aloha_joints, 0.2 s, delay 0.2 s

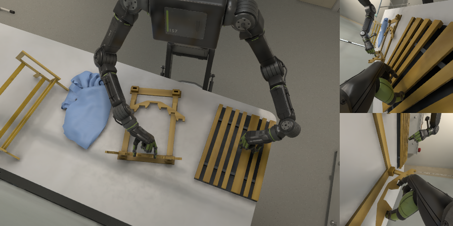R joints 24 28 -40 89 61 -37 -92, 545 -82 821, 75 8 -66, -12 99 0, 52, tips 15 2 125, 15 92 125, 6 45 62, -10 43 56, -22 42 50. L joints 4 36 12 84 79 -90 -118, 415 368 808, 42 -9 -90, 15 99 -3, 27, tips 15 -18 124, 16 -76 125, 6 -44 74, -10 -40 66, -22 -39 60. Torso joints 469. Base. Camera 889 120 2009, -43 -10 -90, -21 98 -1
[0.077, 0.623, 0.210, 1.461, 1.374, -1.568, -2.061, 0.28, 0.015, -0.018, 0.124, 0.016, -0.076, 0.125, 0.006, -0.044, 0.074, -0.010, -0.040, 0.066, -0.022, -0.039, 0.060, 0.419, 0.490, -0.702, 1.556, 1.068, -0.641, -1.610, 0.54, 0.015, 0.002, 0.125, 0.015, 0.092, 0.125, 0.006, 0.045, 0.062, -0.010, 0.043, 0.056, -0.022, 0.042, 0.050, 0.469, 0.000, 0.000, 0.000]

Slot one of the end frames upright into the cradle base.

[0.077, 0.623, 0.210, 1.460, 1.374, -1.568, -2.062, 0.28, 0.015, -0.018, 0.124, 0.016, -0.076, 0.125, 0.006, -0.044, 0.074, -0.010, -0.040, 0.066, -0.021, -0.039, 0.060, 0.323, 0.520, -0.722, 1.580, 1.103, -0.403, -1.798, 0.38, 0.015, 0.020, 0.125, 0.016, 0.074, 0.126, 0.006, 0.045, 0.062, -0.010, 0.043, 0.055, -0.022, 0.042, 0.050, 0.469, 0.000, 0.000, 0.000]
